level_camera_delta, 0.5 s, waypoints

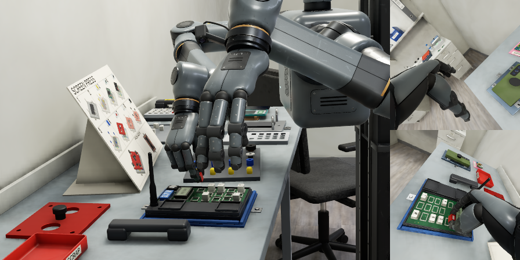R -21 395 1268, 22 97 4, -48 15 -86, 4, tips 17 32 123, 25 62 125, 6 44 69, -13 41 62. L 31 212 783, 1 100 -2, 41 1 91, 96, tips 17 13 122, 29 -106 123, 6 -107 125, -18 -107 121. Base. Camera 460, -1 23 97, 100 6 0

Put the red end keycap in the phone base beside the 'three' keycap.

R502518503496504502496t501504499i500496499m500500501r500500500 L500500500t500500500 B500500500
